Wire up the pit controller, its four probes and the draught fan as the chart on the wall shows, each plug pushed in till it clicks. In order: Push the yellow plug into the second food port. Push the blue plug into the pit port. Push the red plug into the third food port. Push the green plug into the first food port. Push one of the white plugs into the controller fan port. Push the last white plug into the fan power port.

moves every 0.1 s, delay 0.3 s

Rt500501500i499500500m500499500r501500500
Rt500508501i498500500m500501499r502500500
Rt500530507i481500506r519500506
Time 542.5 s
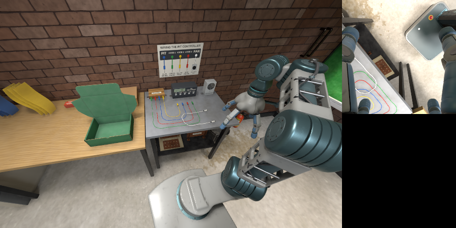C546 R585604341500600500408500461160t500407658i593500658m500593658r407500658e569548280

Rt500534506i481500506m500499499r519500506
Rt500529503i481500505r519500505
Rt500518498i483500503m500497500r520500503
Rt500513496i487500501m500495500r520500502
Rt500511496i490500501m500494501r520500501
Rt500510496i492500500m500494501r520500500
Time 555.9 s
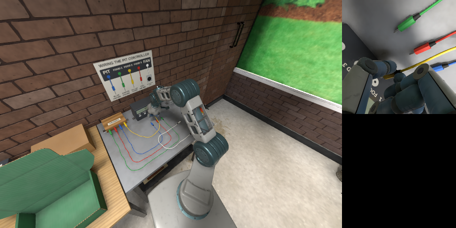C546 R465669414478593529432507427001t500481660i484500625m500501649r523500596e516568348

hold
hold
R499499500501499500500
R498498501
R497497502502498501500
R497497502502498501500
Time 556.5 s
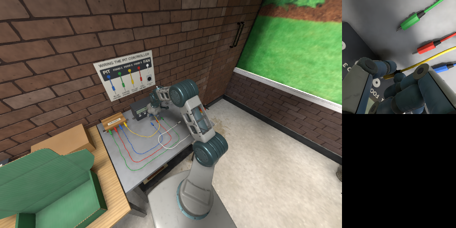C546 R465670415478593529432507427001t500481660i484500625m500501649r523500596e516569348

R498498502
R498498502501500500500
R498500503
R498500503
R497500503
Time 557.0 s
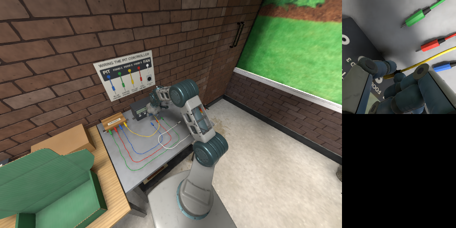C546 R463668415476592531434508425001t500481660i484500625m500501649r523500596e516568348

R497499503
R498499503
R497500503
R497500504
R496500504
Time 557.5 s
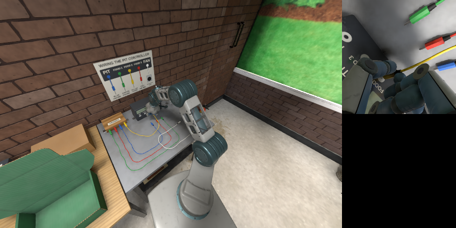C546 R462668417477592531434509425001t500481660i484500625m500501649r523500596e515569349

R496500505
R496500505
R500500500500500500500
hold
Rt500509496
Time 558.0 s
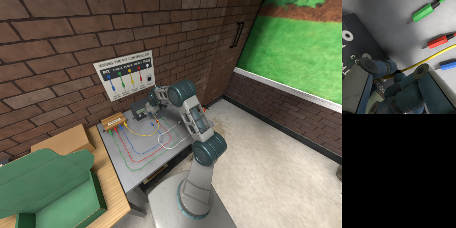C546 R461668418477592531434509426001t500481660i484500625m500502649r523500596e514570350

Rt500513494
Rt500517492
Rt500523489
R500500500501500501500t500524487
R499500500504499503500t500524486
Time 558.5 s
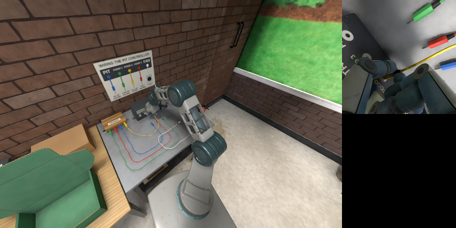C546 R461668418477592531434509426002t500480660i484500625m500501649r523500596e514570350

R499499500508499506500
R498499501507500506500
R497498502
R496499504
R496499505
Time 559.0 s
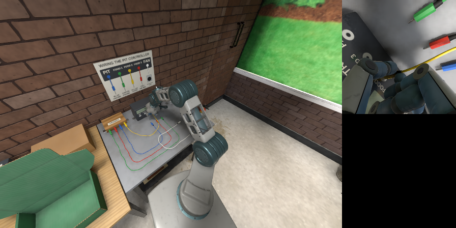C546 R461669418473589536434510426001t500483659i484500625m500503650r523500596e516569348

R495499506
R494499506t500504499
R494498507t500506498
R494498508t500510496
R495499507t500517493
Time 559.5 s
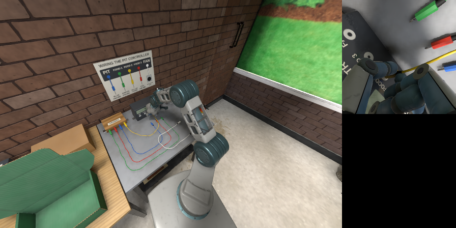C546 R461669418471588538433510426001t500483659i484500625m500503650r523500596e516569348

R494499507t500521489
R493499508t500524487
R493498509
R499501501500500500500
R499500500501500501500
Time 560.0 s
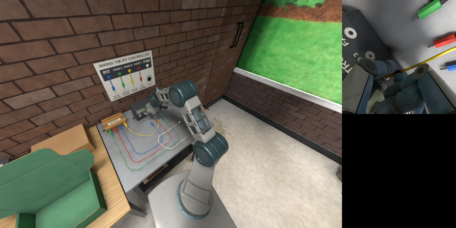C546 R460669419471588538433510426001t500482660i484500625m500502649r523500596e515569349

hold
hold
R498500501500499500500
hold
R498499501t500490500m500507505
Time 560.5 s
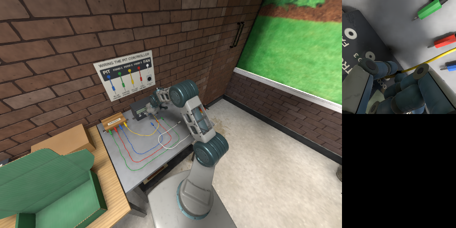C546 R461669419471588538433510427001t500483659i484500625m500503650r523500596e516569348

R498499501501499500500t500491498m500509506
R498499501t500491498m500512507
R500501500500500500500t500492497m500513506
Rt500487500m500503503
Rt500487501m500497501
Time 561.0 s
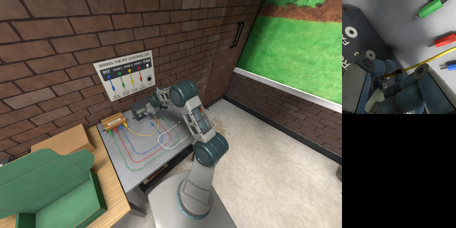C546 R460668419470587539434510426010t500477658i484500625m500506652r523500596e516569348

Rt500492502m500494500
Rt500497501
hold
Rt500501500
Rm500499500
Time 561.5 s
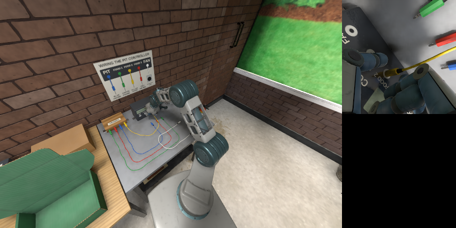C546 R460668419470587539434510426032t500461658i484500625m500512658r523500596e516569348

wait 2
R503492495
R506485489500501499500
R507483478502503496500
R506487468505504492500
R502494464507506488500
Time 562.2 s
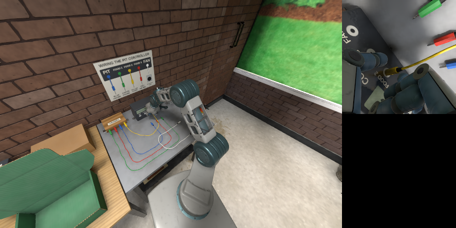C546 R461666418471587539434510426029t500461658i484500625m500510658r523500596e517568347

R498501465508508486500
R494508468508508485500
R494512471508508485500
R495519474508508486500
R496524479508508487500
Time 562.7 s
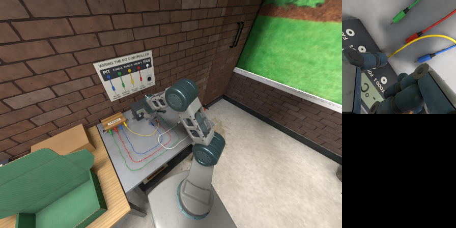C546 R463663400492586551430532436029t500461658i484500625m500510658r523500596e509561333

R497524487506506490500
R498520494
R500512498501501498500
hold
hold
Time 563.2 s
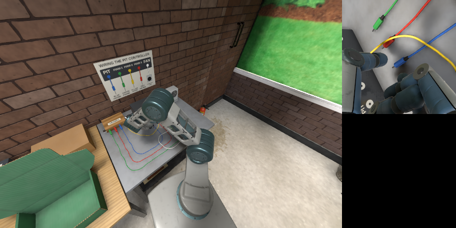C546 R462672392513579559431550448029t500461658i484500625m500510658r523500596e492567328

hold
hold
Rm500491495
hold
Rm500492495
Rm500495496
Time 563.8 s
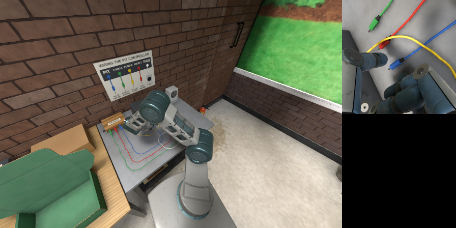C546 R461674392514579560431551448029t500461658i484500625m500509657r523500596e488570328

Rm500496496
Rm500497497
Rm500497496
Rm500497496
Rm500497496
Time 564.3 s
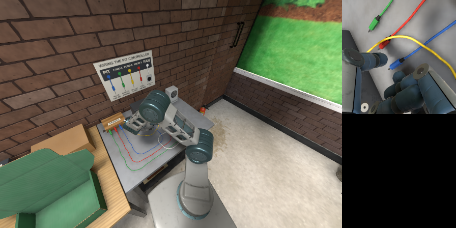C546 R461674392514579560431551448018t500461658i484500625m500499650r523500596e488570328

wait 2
R497508503500499500500
R494515505500498499500
R498517504e494513504
R505513500
R508509498
R505506498
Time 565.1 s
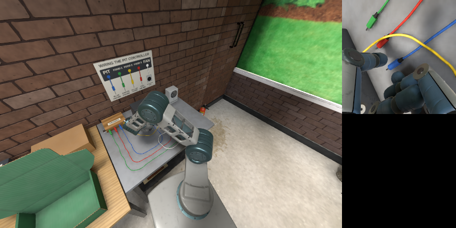C546 R460678393514579560432552448016t500461658i484500625m500496646r523500596e486572330

R502503499
R503502500m500498499
Rm500497498
hold
Rm500496497
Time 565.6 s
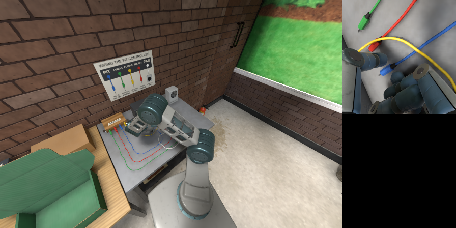C546 R462682393514579560433552447015t500461658i484500625m500495645r523500595e486574330

R501501500t500508503m500500501
Rm500490491
Rt500510502m500489490
Rt500515498
Rt500517497m500490491
Rt500518495
